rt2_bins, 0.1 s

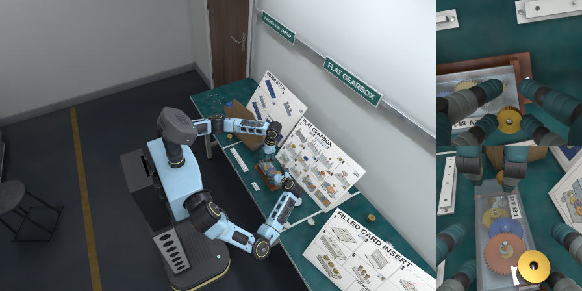R 533 -52 87, 14 81 -58, 99 -17 0, 72, tips 18 -44 131, 19 44 131, -19 33 132, -19 -35 132. L 531 52 97, -13 2 -99, 15 99 0, 12, tips 19 15 130, 19 -13 129, -19 -17 131, -19 18 131. Base. Camera -24 -658 1259, 24 60 -76, 91 -42 -4

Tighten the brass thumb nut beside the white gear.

0 128 128 128 128 128 128 92 128 128 128 128 128 128 128 128 128 128 128 128 128 128 128 128 128 128 255 128 123 124 128 135 122 128 135 122 128 121 122 128 128 128
